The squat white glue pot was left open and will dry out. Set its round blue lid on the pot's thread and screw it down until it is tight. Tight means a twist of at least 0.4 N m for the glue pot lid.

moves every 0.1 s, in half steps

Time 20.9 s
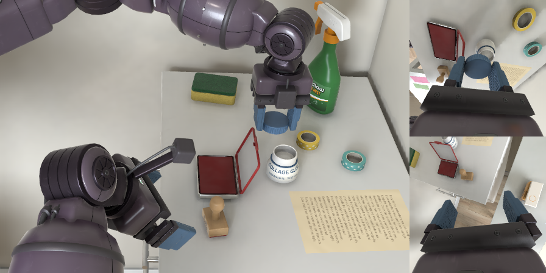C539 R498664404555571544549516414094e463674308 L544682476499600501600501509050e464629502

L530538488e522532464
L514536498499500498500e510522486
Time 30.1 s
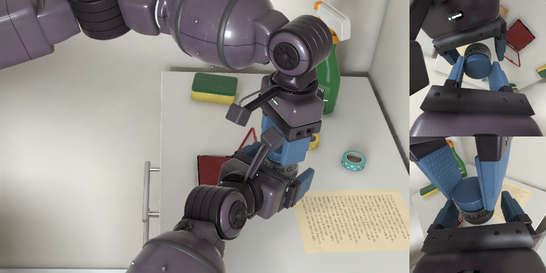C539 R542671439561518577579500438086e470683330 L541664436500600499457500590050e469628483

hold
R499500498500500500460
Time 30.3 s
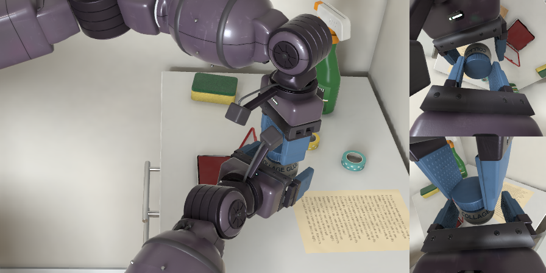C539 R542671439561518577579500438086e470683330 L541664436500600499457500590050e468627483

R500502500500500500460
R500502500500500500460
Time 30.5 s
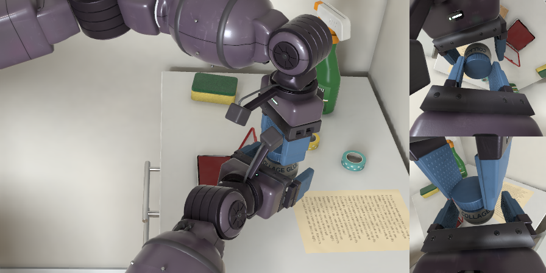C539 R542671439561518577579500438086e470683330 L541664436500600499457500590050e469627483

R500500500
R500498500500500500460
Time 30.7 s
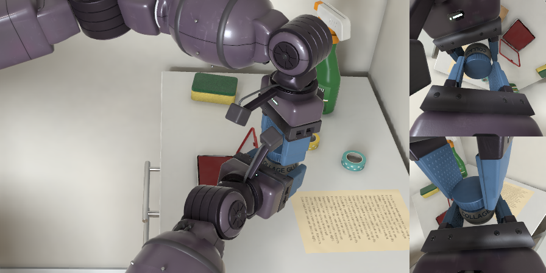C539 R542671439561518577579500438059e470683330 L541664436500600499457500590050e469628483

R500500500500500500460
R500500500500500500490 L498500501500504500500
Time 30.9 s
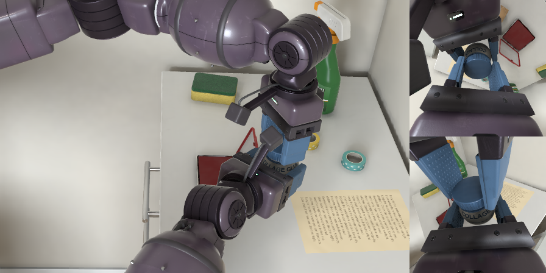C539 R542671439561518577579500438059e470683330 L541664436500600499458501591050e468627483

R500502500500500500490 L498500501500520500500
R502500499500500500490 L498500501500538500500
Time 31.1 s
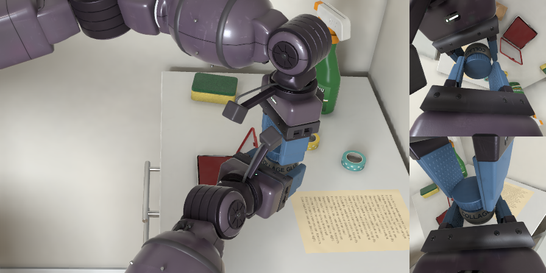C539 R542671439561518577579500438059e470683330 L541664436500600499466501594050e469628483

L500500500500550500500
L500500500501552502500
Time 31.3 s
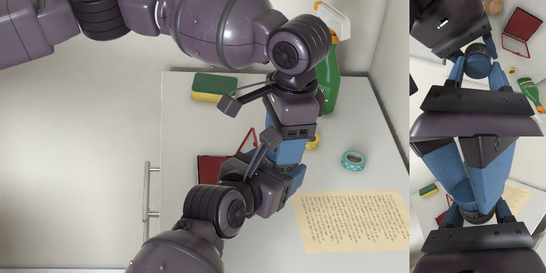C539 R542671439562518577578499438059e470683331 L541664436500600499484501599050e469628483

L498500501501546502500
L498500501501536502500e497496499
